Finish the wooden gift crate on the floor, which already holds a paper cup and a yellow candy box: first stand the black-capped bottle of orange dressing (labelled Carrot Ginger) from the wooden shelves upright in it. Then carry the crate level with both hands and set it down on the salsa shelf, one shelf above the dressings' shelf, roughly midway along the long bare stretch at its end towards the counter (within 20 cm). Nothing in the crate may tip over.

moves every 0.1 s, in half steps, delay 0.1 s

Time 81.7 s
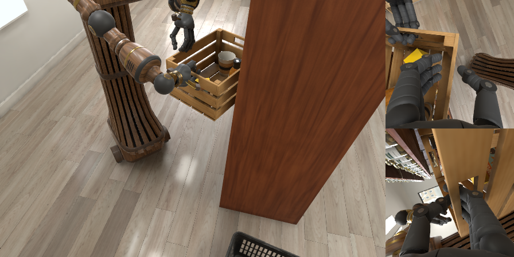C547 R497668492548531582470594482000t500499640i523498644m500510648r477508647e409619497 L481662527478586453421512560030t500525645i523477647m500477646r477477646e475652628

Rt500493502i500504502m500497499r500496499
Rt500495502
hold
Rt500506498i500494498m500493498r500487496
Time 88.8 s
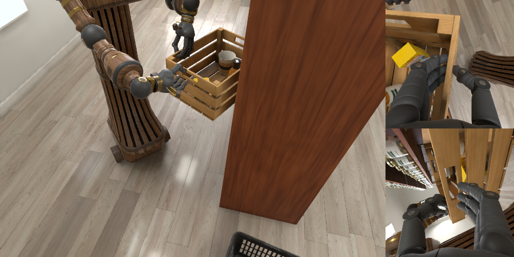C547 R483668479562532572470594484029t500476645i523523647m500522647r477522647e396636503 L481673529477586455422512561003t500513644i523492646m500491647r477491646e471652633

R427498488500532500500 L511494540505512497500
R425498490500534500500 L516494549509516495500
R427498488499532498500 L522494555513518494500
R434498489499528498500 L528494558516520492500
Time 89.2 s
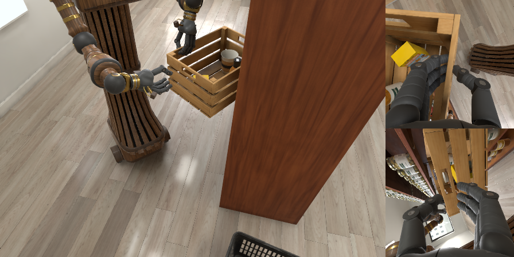C547 R465667475579532552466594492029t500476645i523523647m500522647r477522647e374652518 L484672539475589463429510570003t500513645i523492646m500492646r477491646e486642643

R447500490500524500500 L537494560518522491500
R463500493500518500500 L543494558519524488500
R476498496500512500500 L549496557520524487500t500478489i500512495r500510496
R487498498500506500500 L551496553522524486500
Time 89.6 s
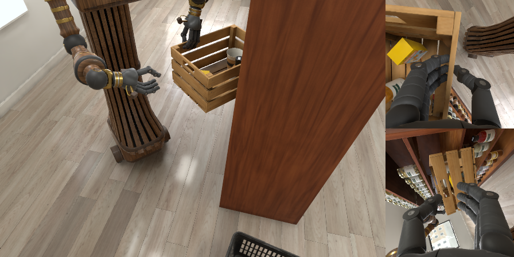C547 R456667474586533540466594497029t500476645i523523647m500522647r477522647e363656524 L492672552477595479443504582004t500514645i523493645m500493646r477492646e503627649

L555496551523524484500
L559496546522522482500
L562498544522522482500t500476487i500509496m500509496r500508496
L565498540523522481500
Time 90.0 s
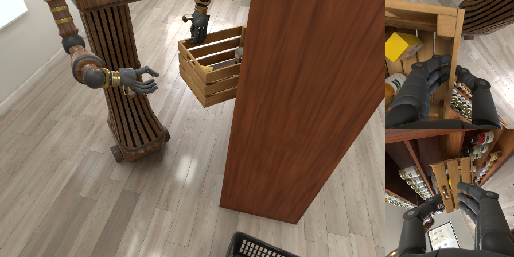C547 R455667473586533539466594497029t500476645i523523647m500522647r477522647e362656524 L503672562487599497458497591004t500515646i523495645m500494646r477493646e512617650

L566496535522520479500
L568496531521518477500
L571496527521518477500
L571498524519518477500
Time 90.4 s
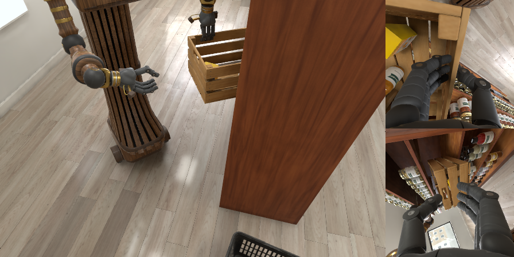C547 R456667473586533539466594497029t500476645i523523647m500522647r477522647e362656524 L514672569500599511469489595004t500515646i523495644m500494646r477493646e513617648

L572498522519518477500i500507498m500507497
L575498519517518478500
L575498515514516477500
L577498511514516477500
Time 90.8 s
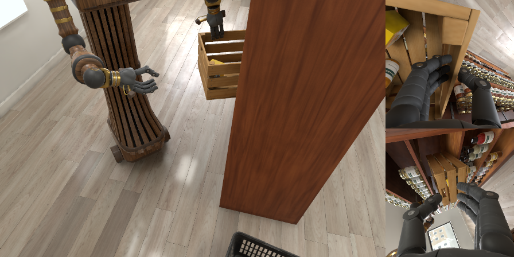C547 R455667474586533539466594497029t500476645i523523647m500522647r477522647e362656524 L531673575519595522481481596004t500516646i523496645m500494646r477492646e513619647

L575498508512514478500
L573500504509514480500
L571502501508514483500
L564504498508512486500i500505498
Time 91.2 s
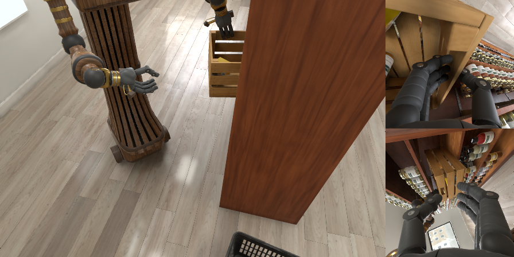C547 R455667474586533539466594497029t500476645i523523647m500522647r477522647e362656524 L545673576534590526489476596004t500516646i523496645m500494645r477492646e513620646

L555506497504508488500
L546506495504506491500
L540506496503506493500
L530506496501504494500
